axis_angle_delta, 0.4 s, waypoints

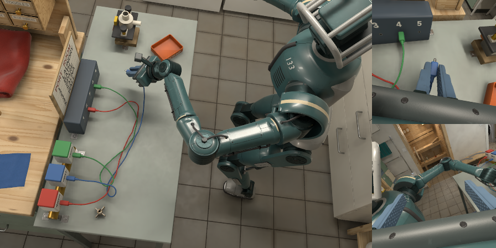R 303 -80 1304, -14 98 -17, 98 11 -17, 110. L 640 146 982, 74 -13 -66, -18 -98 0, 13. Base. Camera 319 807 2098, 5 -43 -90, -95 -31 9

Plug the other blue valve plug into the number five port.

right position: 0.0 0.0 0.0
left position: 6.4 1.4 -3.2; rotation: 0.03 -0.03 1.00 16.9; gripper: 0.0
